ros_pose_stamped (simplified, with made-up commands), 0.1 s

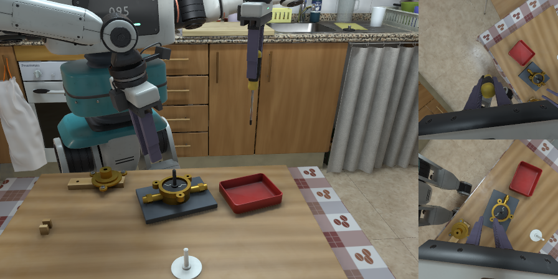R 381 -28 128, -3 18 -98, 100 9 -1, 28. L 325 278 251, 0 0 -100, 64 -77 0, 28. Base. Camera 1007 -245 484, -77 45 -45, 50 87 0
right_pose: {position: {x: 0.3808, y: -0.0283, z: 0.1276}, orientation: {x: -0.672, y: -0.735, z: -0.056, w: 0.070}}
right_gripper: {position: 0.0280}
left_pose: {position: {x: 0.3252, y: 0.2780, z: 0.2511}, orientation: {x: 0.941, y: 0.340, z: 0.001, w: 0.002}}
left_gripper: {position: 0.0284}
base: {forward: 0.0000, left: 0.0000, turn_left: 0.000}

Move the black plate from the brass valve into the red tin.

right_pose: {position: {x: 0.4105, y: -0.0049, z: 0.1270}, orientation: {x: -0.649, y: -0.751, z: -0.077, w: 0.091}}
left_pose: {position: {x: 0.3250, y: 0.2780, z: 0.2515}, orientation: {x: 0.941, y: 0.340, z: 0.001, w: 0.002}}
left_gripper: {position: 0.0000}
base: {forward: -0.0002, left: 0.0000, turn_left: 0.000}
